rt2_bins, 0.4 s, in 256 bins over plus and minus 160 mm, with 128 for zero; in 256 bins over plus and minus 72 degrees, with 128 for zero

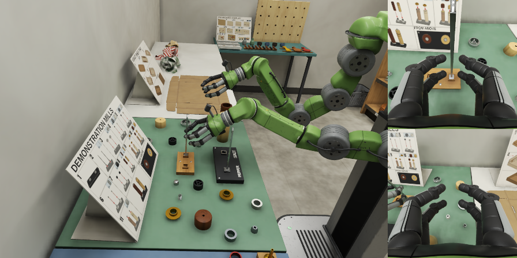R 666 -275 1015, 89 8 -44, 9 -100 0, 23, tips 18 -20 146, 18 20 146, -18 20 146, -18 -20 146. L 737 -39 913, 85 -1 -53, -2 -100 0, 23, tips 18 19 146, 18 -20 146, -18 -20 146, -18 19 146. Base. Camera 764 823 1480, -4 -85 -52, -100 2 5

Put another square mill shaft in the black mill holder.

0 128 128 128 128 128 128 208 128 128 128 128 128 128 128 128 128 128 128 128 141 128 123 128 128 128 209 128 128 128 128 128 128 128 128 128 128 128 128 128 128 128
